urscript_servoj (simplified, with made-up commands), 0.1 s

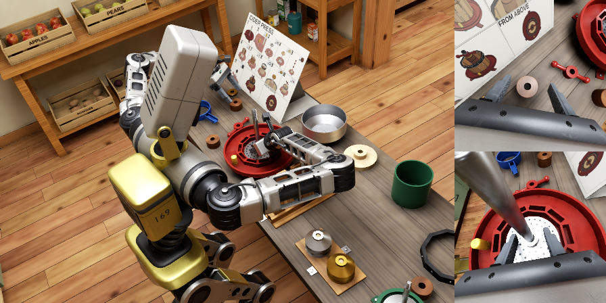R joints 85 22 -107 102 -94 27 -7, 400 100 59, 6 72 -69, 100 -8 0, 52. L joints 100 64 -123 67 -39 60 -81, 521 397 74, 25 -52 -82, -90 -43 0, 76. Torso joints 349. Base. Camera -253 -817 1139, 36 63 -69, 78 -61 -16
right: servoj([1.4787, 0.3912, -1.8604, 1.7887, -1.6390, 0.4745, -0.1178])
right: rq_move(134)
left: servoj([1.7432, 1.1105, -2.1384, 1.1631, -0.6819, 1.0453, -1.4183])
left: rq_move(79)
set_torso([0.349])
set_base([0.000, 0.000, 0.0000])

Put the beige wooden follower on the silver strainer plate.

right: servoj([1.4863, 0.4129, -1.8558, 1.8067, -1.6244, 0.4825, -0.1302])
left: servoj([1.7444, 1.1112, -2.1387, 1.1649, -0.6831, 1.0448, -1.4168])
set_base([0.000, 0.000, 0.0001])
